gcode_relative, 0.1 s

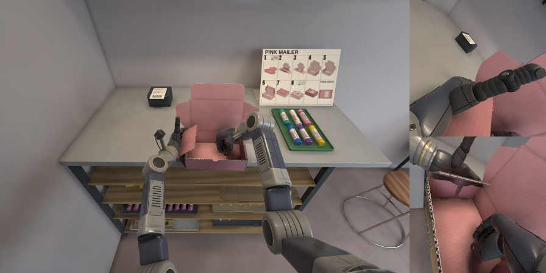R 642 -78 867, -3 5 -100, 77 64 1, 10, tips 15 35 124, 21 59 125, 4 59 125, -13 60 122, -27 62 110. L 685 43 924, 51 -85 -11, -83 -52 21, 89, tips 122 -2 32, 22 -105 124, 4 -107 125, -12 -107 122, -29 -103 103. Base. Head 0 42. Camera 115 1 1427, 74 0 -67, 0 -100 0

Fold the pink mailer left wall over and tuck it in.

T1 G91 G1 X0.0 Y0.0 Z0.0 A0.0 B0.0 C0.0 S20.4
T2 G91 G1 X-4.2 Y-0.8 Z0.4 A0.1 B0.1 C0.7 S88.2
T2 M100 (index) -0.4 1.2 -0.1
